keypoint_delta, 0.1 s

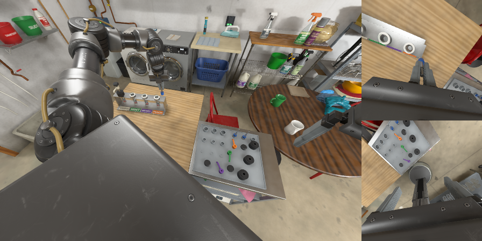R 303 234 81, 0 100 0, 75 0 -67, 110. L -127 502 650, 1 99 14, 100 -1 0, 9. Base. Head 42 53. Camera 1592, 0 80 60, 100 0 0

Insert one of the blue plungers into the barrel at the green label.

L434496515495501499504501501 B500500500
